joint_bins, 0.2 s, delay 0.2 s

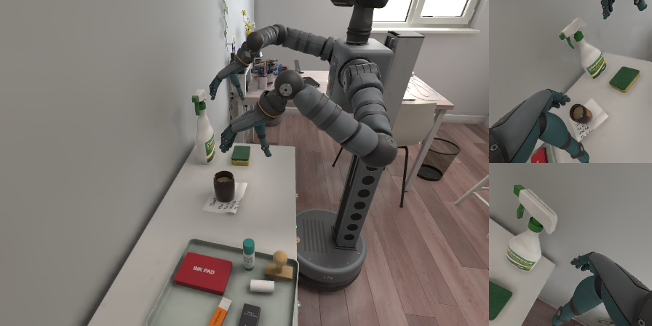R joints 104 11 -90 90 -113 85 -100, 499 45 1020, 0 0 -100, 100 0 0, 96, tips 15 -12 123, 21 106 124, 4 106 125, -13 107 122, -28 104 102. L joints -9 70 40 112 83 -87 -3, 376 385 1002, 0 0 -100, -97 26 0, 96, tips 15 13 123, 21 -105 124, 4 -107 125, -13 -107 122, -28 -105 102. Torso joints 698. Camera 295 984 1378, 12 -81 -57, -99 -14 -2

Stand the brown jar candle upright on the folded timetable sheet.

done
